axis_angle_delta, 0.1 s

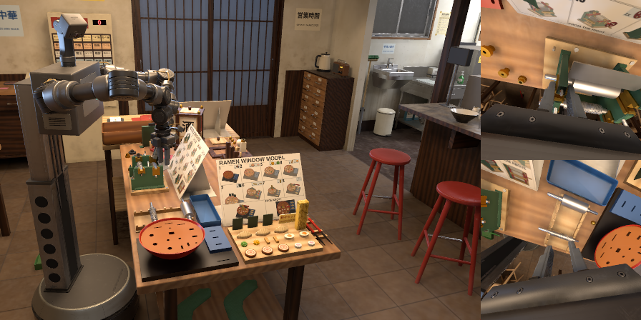R 499 -219 279, 0 -1 -100, 77 -64 1, 30. L 378 199 133, -32 -10 -94, 28 -96 0, 22. Base. Camera 772 -1791 941, 3 92 -38, 100 -2 4

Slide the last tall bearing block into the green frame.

right position: 0.0 0.0 0.0
left position: 0.0 0.0 0.1; rotation: 0.02 -0.91 0.42 0.1; gripper: 0.1
base: 0.0 0.0 0.0
